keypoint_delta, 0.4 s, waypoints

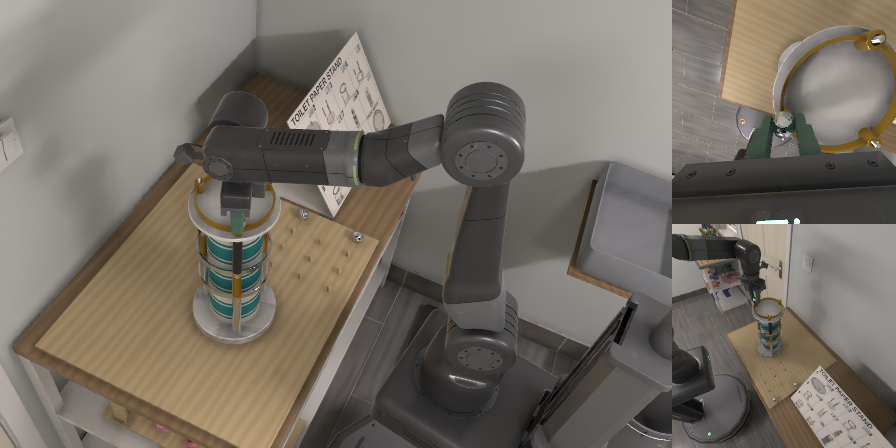R -67 915 757, 0 100 0, 0 0 100, 26. Base. Camera 2066, 9 76 64, 99 -11 0

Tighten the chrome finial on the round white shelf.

R501501501500499488500499510 B500500500
